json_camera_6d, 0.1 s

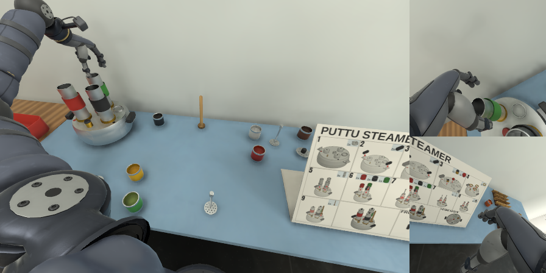R 558 181 207, 0 71 71, 57 -58 58, 96, tips 15 -12 123, 21 106 124, 4 106 125, -13 107 122, -28 104 102. L -427 -264 649, -2 71 71, -9 70 -70, 80, tips 15 -1 125, 24 -94 126, 6 -97 126, -10 -40 66, -22 -39 60. Base. Head 35 45. Camera 539, 0 -71 -71
{"right": {"position": [0.558, 0.181, 0.207], "rotation": [-0.820, -0.405, 0.405, 0.573, -0.580, 0.579], "gripper": 0.096, "thumb": [0.015, -0.012, 0.123], "index": [0.021, 0.106, 0.124], "middle": [0.004, 0.106, 0.125], "ring": [-0.013, 0.107, 0.122], "little": [-0.028, 0.104, 0.102]}, "left": {"position": [-0.427, -0.264, 0.649], "rotation": [0.995, 0.081, -0.050, -0.093, 0.703, -0.705], "gripper": 0.080, "thumb": [0.015, -0.001, 0.125], "index": [0.024, -0.094, 0.126], "middle": [0.006, -0.097, 0.126], "ring": [-0.010, -0.040, 0.066], "little": [-0.022, -0.039, 0.060]}, "base": [0.000, 0.000, 0.000], "head": [0.610, 0.787]}

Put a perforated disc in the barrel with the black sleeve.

{"right": {"position": [0.558, 0.182, 0.207], "rotation": [-0.820, -0.406, 0.404, 0.573, -0.581, 0.579], "gripper": 0.096, "thumb": [0.015, -0.012, 0.123], "index": [0.021, 0.106, 0.124], "middle": [0.004, 0.106, 0.125], "ring": [-0.013, 0.107, 0.122], "little": [-0.028, 0.104, 0.102]}, "left": {"position": [-0.378, -0.252, 0.646], "rotation": [0.992, 0.099, -0.080, -0.127, 0.701, -0.702], "gripper": 0.063, "thumb": [0.015, -0.011, 0.125], "index": [0.024, -0.083, 0.126], "middle": [0.006, -0.086, 0.126], "ring": [-0.010, -0.040, 0.066], "little": [-0.021, -0.039, 0.060]}, "base": [0.000, 0.000, 0.000], "head": [0.611, 0.787]}
